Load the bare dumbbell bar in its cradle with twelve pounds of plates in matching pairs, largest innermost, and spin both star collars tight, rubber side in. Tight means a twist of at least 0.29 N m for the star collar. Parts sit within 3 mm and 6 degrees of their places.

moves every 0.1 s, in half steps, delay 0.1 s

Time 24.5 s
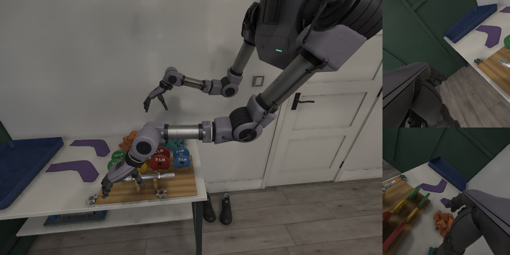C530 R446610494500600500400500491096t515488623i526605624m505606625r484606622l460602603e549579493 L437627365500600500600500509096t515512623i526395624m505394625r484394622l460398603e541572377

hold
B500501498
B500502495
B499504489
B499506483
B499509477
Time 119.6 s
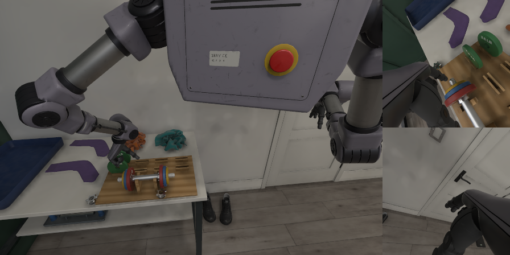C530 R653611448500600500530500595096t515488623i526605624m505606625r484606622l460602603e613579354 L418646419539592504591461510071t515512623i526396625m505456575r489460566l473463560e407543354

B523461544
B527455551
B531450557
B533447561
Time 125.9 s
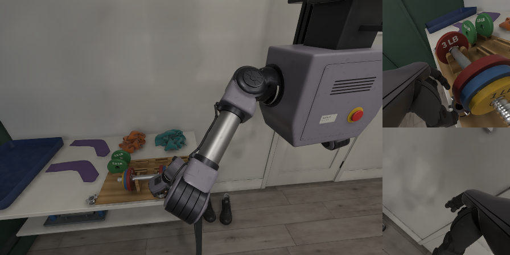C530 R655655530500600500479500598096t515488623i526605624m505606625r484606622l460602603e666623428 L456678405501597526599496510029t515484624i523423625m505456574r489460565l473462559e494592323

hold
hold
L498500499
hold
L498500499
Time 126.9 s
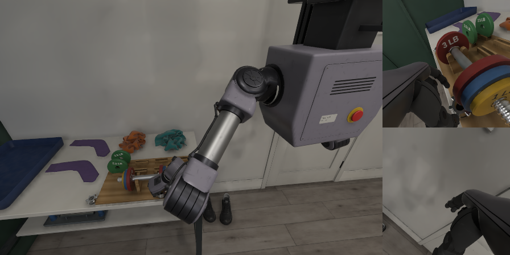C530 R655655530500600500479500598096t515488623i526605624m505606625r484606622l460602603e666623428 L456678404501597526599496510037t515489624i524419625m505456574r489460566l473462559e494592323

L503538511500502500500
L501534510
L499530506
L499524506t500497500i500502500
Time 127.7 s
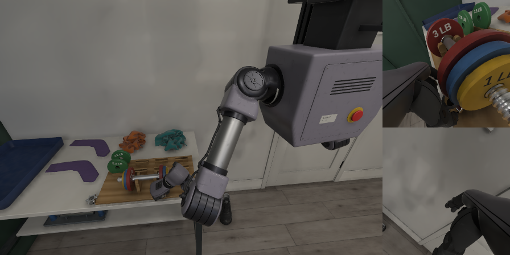C530 R655655530500600500479500598096t515488623i526605624m505606625r484606622l460602603e666624428 L456689407501597526599496510029t515484624i523424625m505456574r489460566l473462559e503603328

Lt500497500i499504500
L500502500t500497500i499504500
L500504500t500496500i499504500
Lt500501500i499504500
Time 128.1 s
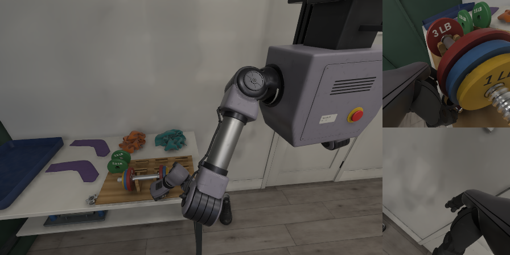C530 R655655530500600500479500598096t515488623i526605624m505606625r484606622l460602603e666623428 L456689407501597526599496510025t515482624i523428625m505456574r489460566l473462559e504604328

Lt501500500i500500501
Lt501486498i499513497m500500498r500500499l500500499
Lt503471493i498526491m500500497r500500497l500500497
Lt503462487i497534484m500500497
L499500497m500500497r500500497
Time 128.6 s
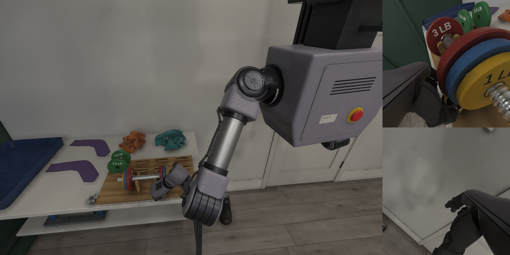C530 R655655530500600500479500598096t515488623i526605624m505606625r484606622l460602603e666623428 L456689407501597526599496510021t514479624i522431626m505456572r489460565l473462558e504604329

L496494484t505469490i498529488m500500497r500500497l500500498
L491486464499500502500m500500497l500500498
L488472456496504507500t509471491i498528489m500500497r500500497l500500498
L491458460493508512500t508479495i498520494m500500497l500499498
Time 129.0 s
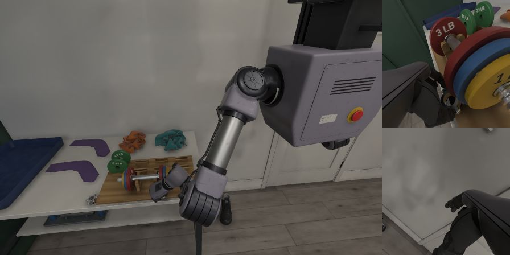C530 R655655530500600500479500598096t515488623i526605624m505606625r484606622l460602603e666623428 L455688403501597526599496510019t511478624i522431625m505456569r489460561l473462555e502600326

L495446476487512518500m500500497r500499497l500499498
L500442493481516524500t506475493i498525491m500500497l500499498
L504442505480516526500t505471491i497529489m500500497r500499498l500499498
L506444506482516527500t505467489i497532486m500499498r500499498
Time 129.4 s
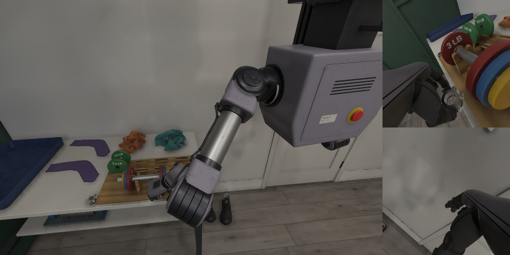C530 R655655530500600500479500598096t515488623i526605624m505606625r484606622l460602603e666623428 L454679397492598518600507502020t514478624i522431626m505456565r488459558l473461553e496591321

L506446506482516527500t506464487i497535484r500499499l500499499
L509452508482516527500t507463486i497537483r500499499l500499499
L515456511482516527500t508463486i497536483
L519464516480516526500t509463486
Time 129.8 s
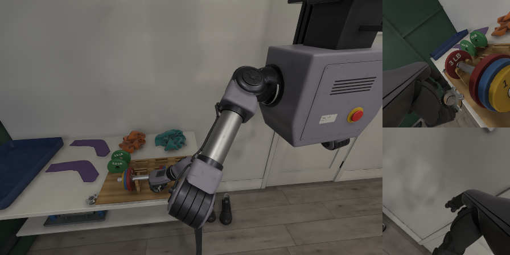C530 R655655530500600500479500598096t515488623i526605624m505606625r484606622l460602603e666623428 L454665398472596505595528486020t512478624i522431625m505455563r488458556l472460551e498590319

L525470521479516527500
L530476524482516527500
L534484529482518527500
L535490532482518527500
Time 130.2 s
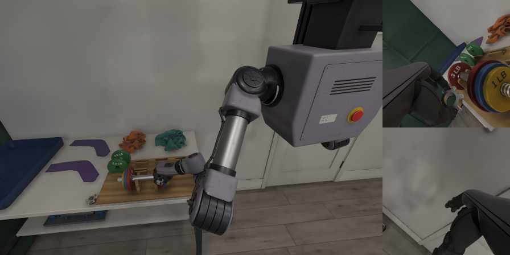C530 R655655530500600500479500598096t515488623i526605624m505606625r484606622l460602603e666624428 L459658402453588495585543469020t513478624i522431625m505455563r488457556l472460551e511600320

L541496538482518527500
L544500540483518525500
L546504541481518524500
L544504540480516526500
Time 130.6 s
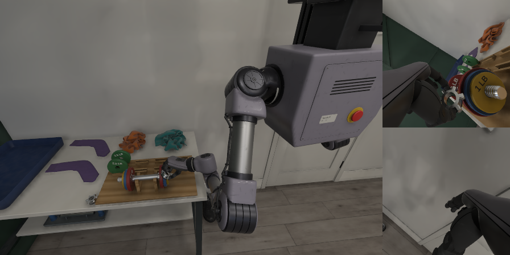C530 R655655530500600500479500598096t515488623i526605624m505606625r484606622l460602603e666624428 L467656410436576491570553452020t513478624i522431625m505455563r488457556l472460551e528610325

L544504540482516527500
L544504540483518525500
L543508537483518525500t509463486
L538512534483518525500
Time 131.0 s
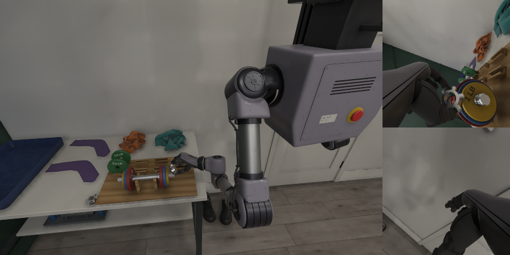C530 R655655530500600500479500598096t515488623i526605624m505606625r484606622l460602603e666624428 L476656419421560489552557436020t513478624i522431625m505455563r488457556l472460551e540615332

L529522526481518524500
L521534519480518526500
L514548508483518525500
L506554501484518523500
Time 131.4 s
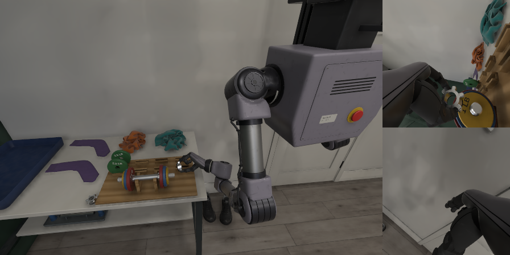C530 R655655530500600500479500598096t515488623i526605624m505606625r484606622l460602603e666624428 L482659425411544492535555424020t515478624i522431625m505455563r488457556l472460551e544618337

L498552499482516522500
L492546498487512518500
L487536499492508509500
L480522498
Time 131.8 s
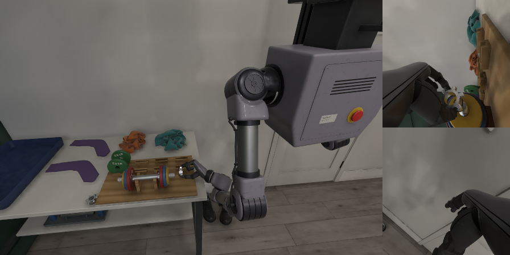C530 R655655530500600500479500598096t515488623i526605624m505606625r484606622l460602603e666624428 L483671426403525499514548414020t515478624i522431625m505455563r488457556l472460551e539620341

L485510498
hold
hold
hold
